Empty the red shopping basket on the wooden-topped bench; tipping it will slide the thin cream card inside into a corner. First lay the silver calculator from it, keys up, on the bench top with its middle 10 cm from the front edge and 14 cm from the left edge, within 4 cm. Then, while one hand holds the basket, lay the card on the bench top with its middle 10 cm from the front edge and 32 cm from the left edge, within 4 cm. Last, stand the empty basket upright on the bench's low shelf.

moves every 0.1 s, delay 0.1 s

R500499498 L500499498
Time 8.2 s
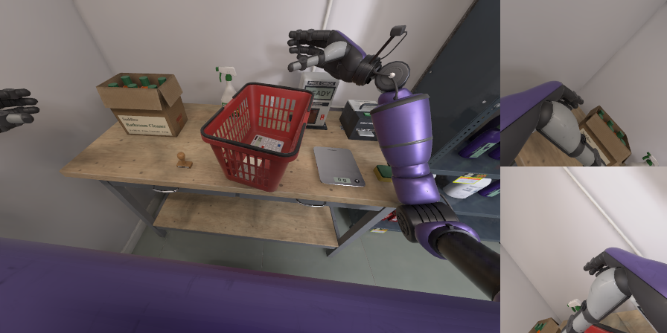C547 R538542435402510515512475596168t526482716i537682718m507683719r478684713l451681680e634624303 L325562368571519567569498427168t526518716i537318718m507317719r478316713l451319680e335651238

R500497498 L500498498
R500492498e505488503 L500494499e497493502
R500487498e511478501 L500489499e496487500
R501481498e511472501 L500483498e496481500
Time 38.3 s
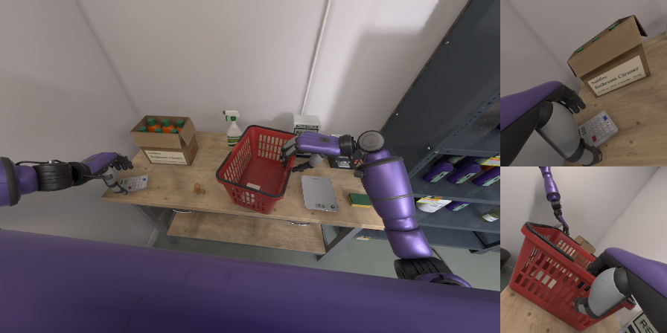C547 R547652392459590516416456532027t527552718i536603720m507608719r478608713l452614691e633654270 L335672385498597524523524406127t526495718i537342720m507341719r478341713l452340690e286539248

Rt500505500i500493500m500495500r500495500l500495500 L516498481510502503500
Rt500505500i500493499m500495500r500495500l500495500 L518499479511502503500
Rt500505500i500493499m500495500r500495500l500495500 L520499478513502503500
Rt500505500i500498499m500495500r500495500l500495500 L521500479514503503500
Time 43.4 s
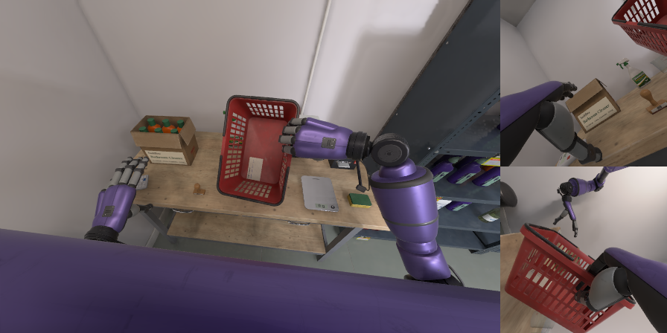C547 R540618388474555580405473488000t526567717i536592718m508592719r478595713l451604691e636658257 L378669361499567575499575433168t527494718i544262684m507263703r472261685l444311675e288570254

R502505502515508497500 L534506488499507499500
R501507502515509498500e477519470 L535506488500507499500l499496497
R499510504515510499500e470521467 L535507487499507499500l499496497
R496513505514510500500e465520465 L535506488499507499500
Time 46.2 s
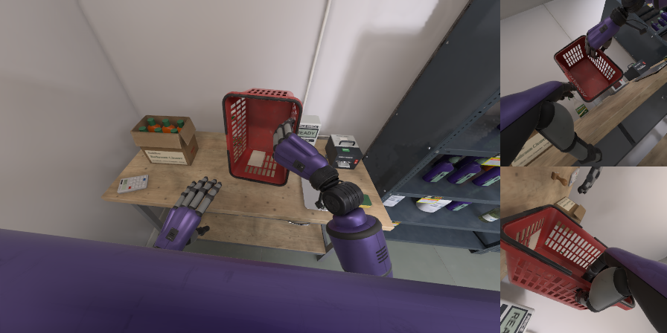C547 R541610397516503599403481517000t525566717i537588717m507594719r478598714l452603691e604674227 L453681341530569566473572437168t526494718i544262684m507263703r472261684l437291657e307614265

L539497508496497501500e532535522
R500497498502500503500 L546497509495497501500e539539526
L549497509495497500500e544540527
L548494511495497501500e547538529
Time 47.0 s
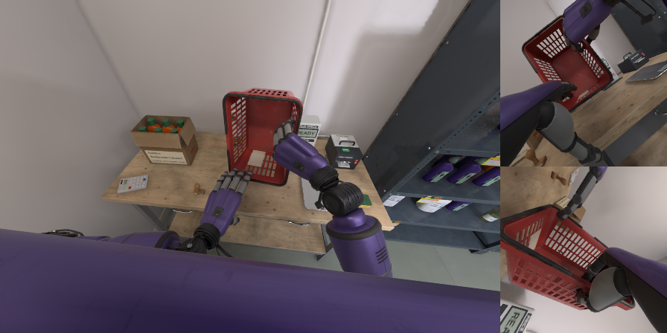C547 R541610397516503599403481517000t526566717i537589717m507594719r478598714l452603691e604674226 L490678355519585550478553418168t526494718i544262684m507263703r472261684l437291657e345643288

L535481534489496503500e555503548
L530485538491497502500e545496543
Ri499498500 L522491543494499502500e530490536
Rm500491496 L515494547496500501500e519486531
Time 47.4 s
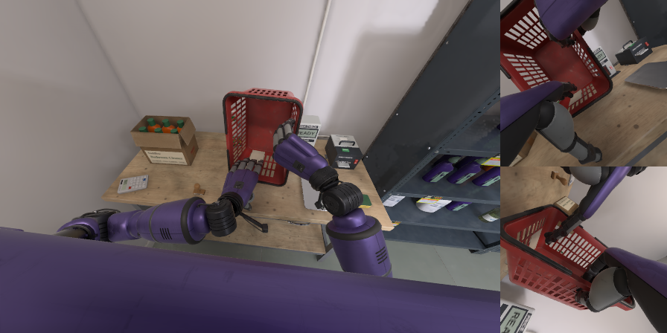C547 R541610396516503599403481517000t526566717i537589717m507594719r478598714l452603691e604674226 L502673372511593534478536409168t526494718i544262684m507263703r472261684l437291657e366643307

L513496548497500500500e514485527
L511498544498500499500e512486521
L510501536499500499500e510490515
L506505525501499498500e507495508
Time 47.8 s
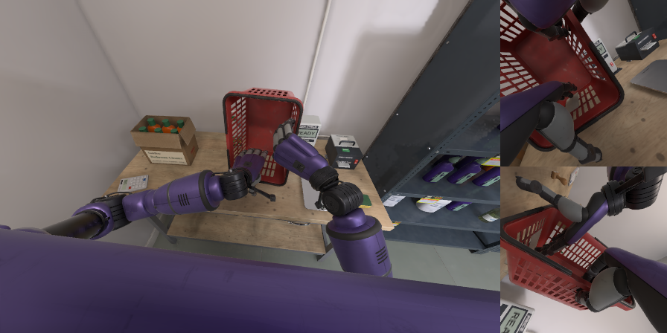C547 R541610396516503599403481517000t525566717i536589718m506593719r478598714l452602691e604674226 L507674390509596526476527407168t526494718i544262684m507263703r472261684l437291657e373637317

L503508514e503501501
L500509506503499498500
L500509501
L499507499m500500501
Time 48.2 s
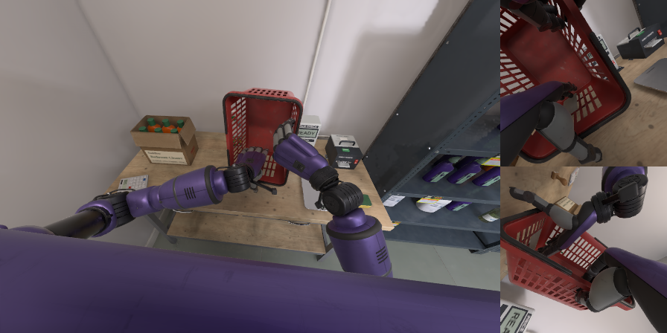C547 R541610397516503599403481517000t525566717i536589718m506593719r478598714l452603691e604674226 L509677395510596526477528407168t526494718i544262684m507262703r472261684l437291657e374637318

L499506498
Ri500499500r501488494 L499504499m499503503
Lm498505504
Lm497507504
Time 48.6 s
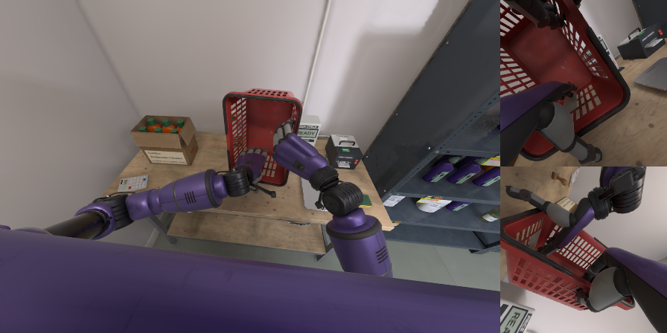C547 R541610397516503599403482517000t525566717i536589718m506593719r478598714l452603691e604674226 L509679395511595529478531407168t526494718i544262684m508261703r472261684l437291657e373638316

Lm496506503
Lm496503501
L499501498
L499499498m498500499
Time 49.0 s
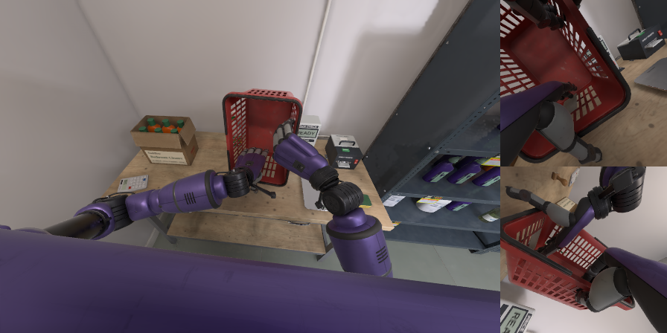C547 R541610397516504599403482517000t526566717i536589718m506594719r477598714l451603691e604674227 L509679395511595530478531408168t526494718i544262684m505263703r472261684l437291657e373638316

L498499495m500500499
L497499489m502500500
L496500483m504500501
L496500480m506503503
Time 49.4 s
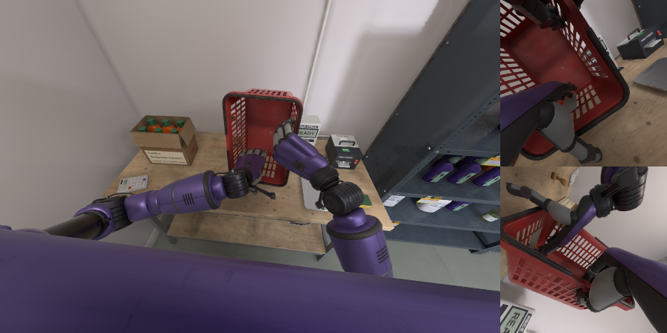C547 R541610396516504599403482516000t525566717i536589718m506594719r477598714l451603691e604674227 L508679391511595528478530407168t526494718i544262684m507261702r472261684l437291657e372639314

L496500480m505504504e498500499
L496500480m502505504e498499500
R499497498503501504500 L496500480m497504503e498500499
R499497498 L496501480m493503502
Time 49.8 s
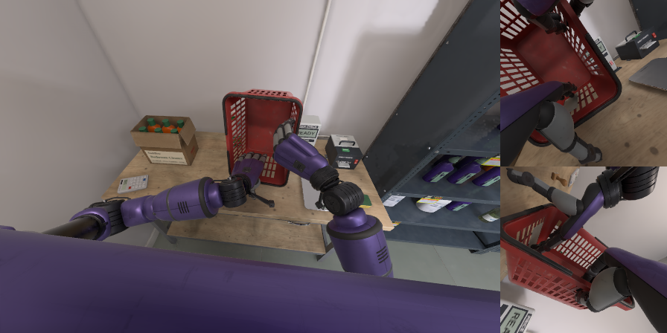C547 R541610396516504599403481517000t525566717i536589718m506594720r477599714l451603691e604674226 L506679383512595529479531407168t526494718i544262684m511263705r472261684l437291657e370641311

L496501480m491502500
L496501480m492501499
Rt505527490i500500499r502488494l499498500 L496501479m496499498
L496501479m502499498e498500500
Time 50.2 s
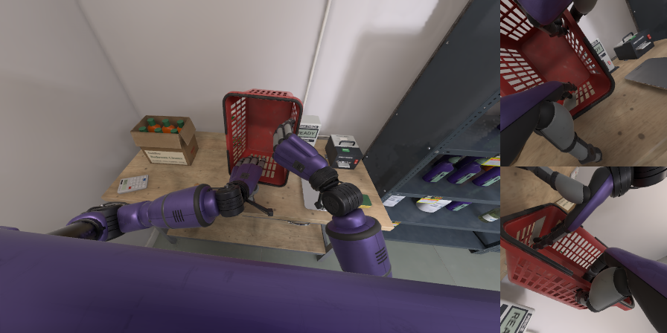C547 R541610396517503599403481517000t525566717i536589718m506594720r477599714l451603691e603674226 L504679374512595529479531407168t526494718i544262684m501262702r472261684l437291657e368643307

L496501480m509499500
R499498498502500503500r502489495l500496499 L496501481m509501502
L496500480m509504504
L496500480m505505505
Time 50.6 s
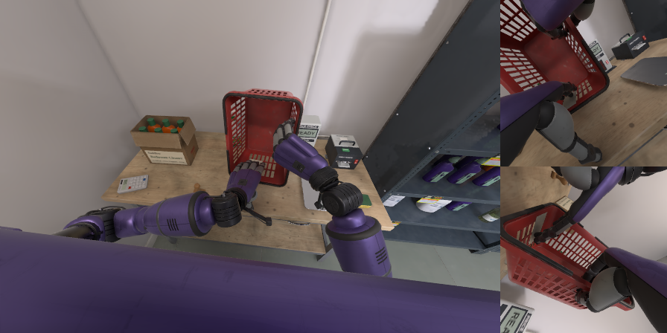C547 R541610396517503599403481517000t526566717i536590717m506594720r478599713l451602691e604674226 L502679366511595529479531407168t526494718i544262684m511261702r472261684l437291657e366645304

L497500481m501506505e498499500
L497501483m494506504e498498501
R500497499e499499512 L497501488m491504501e499498502
Re498500512 L499500493m491499498
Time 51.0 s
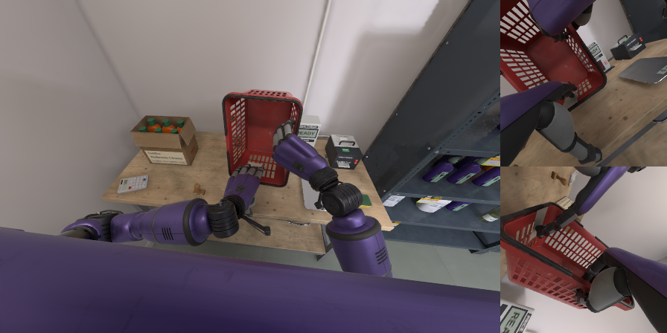C547 R541610396516503599403481517000t526566717i536590717m506594720r479599713l451602691e604674226 L501679360512595529479531407168t526494718i544262684m509264705r472261684l437291657e365646302

Re498500512 L500494497m492497496
Re498500512 L499485497m496497497
Re498500512 L498483494502500500500m502498498
Re499500512 L497487489509500498500m506500501
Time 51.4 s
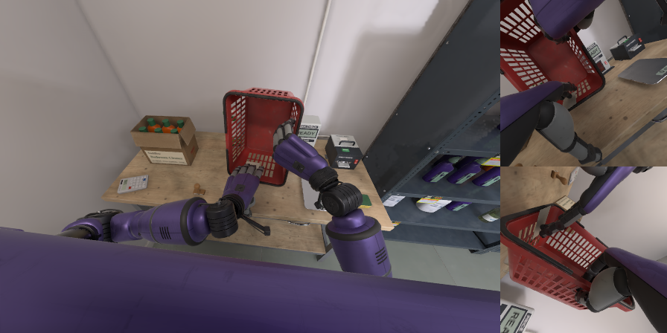C547 R541610396517503599403481517000t526567717i536590717m506594720r479598713l451601691e604674225 L500675359511595529478531407168t526494718i544262684m501261701r472261684l437291657e365645303

R499497498501500503500t503526491i500499500m501490495e499499512 L495495482514500497500m505502502
R499497498e500499512 L494501476516500496500m503502502
Re499499512 L495503479512500497500
Re499499510 L498503488505500499500
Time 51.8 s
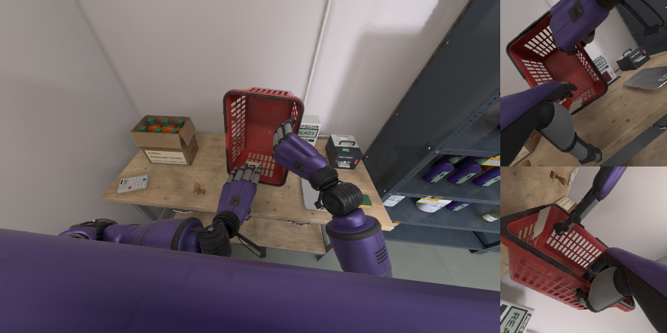C547 R541610397517503599403481517000t526567717i536590718m507594719r479598713l451601691e604674226 L498672353516586548481550416168t526494718i544262684m507262703r472261684l437291657e361648296

Re499499510
Re499499509 L501501500
Re500498510
Re500497510
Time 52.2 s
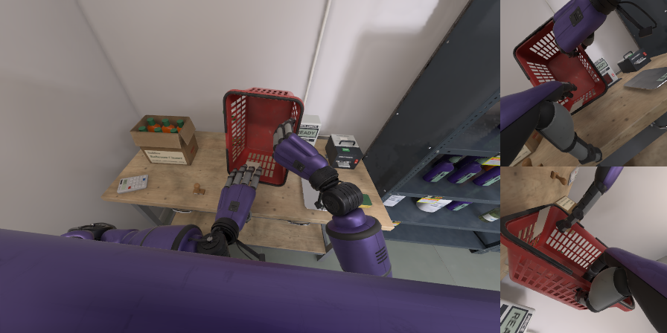C547 R541610396517503599403481517000t526566717i536590718m507594719r479598713l451601691e603674226 L498672352516585550481552417168t526494718i544262684m507262703r472261684l437291657e360649293

Re500498510
Re500498510 L500499497
Re500498511
Re500498511
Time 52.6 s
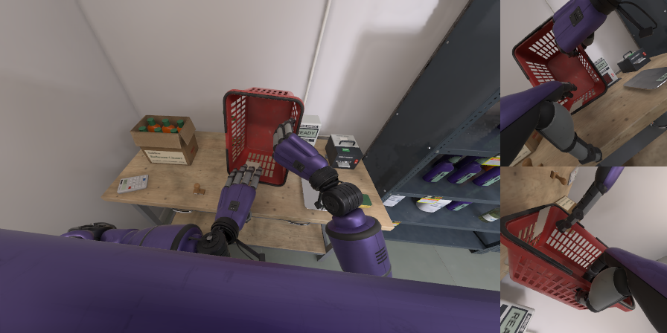C547 R541610396517503599403481517000t526567717i536590718m507594719r479598713l451601691e603674226 L498672351516586549481552417168t526494718i544262684m507262703r472261684l437291657e360649293

Re500498509
Re500498510
Re500498510
Re500498510
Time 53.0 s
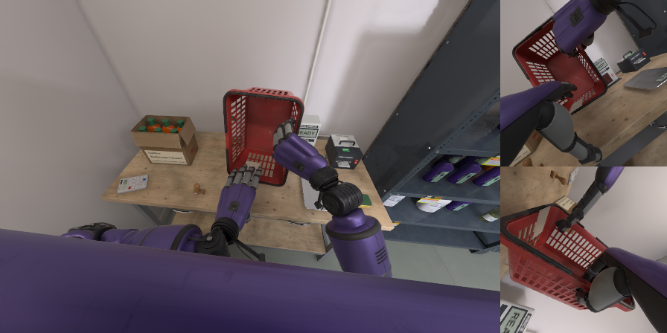C547 R541610396517503599403481517000t526567717i536590718m507594719r479598713l451601691e603674226 L498672351516585549481552417168t526494718i544262684m507262703r472261684l437291657e360649293

Re500498510 L500498499
Re500498510 L498497504497499502500
Re500498510 L496496511493499505500
Re500498510 L499495522489499506500
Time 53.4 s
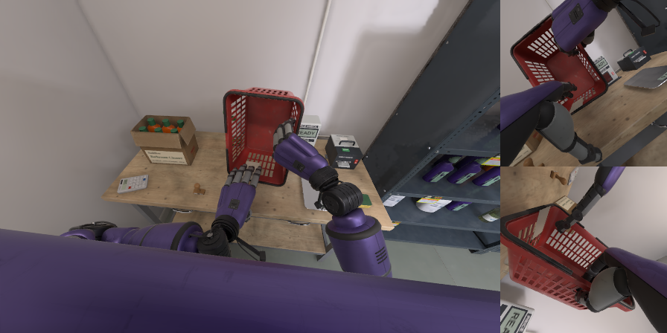C547 R541610397517503599403481517000t526567717i536590718m507594719r479598713l451601691e603674226 L497671354513588545480547414168t526494718i544262684m507263703r472261684l437291657e361648296

Re500498510 L503495532487499506500
Re501497509 L506498535489499504500
Rl501497499e501498511 L507502531493499502500
Re501498511 L504507520498499501500
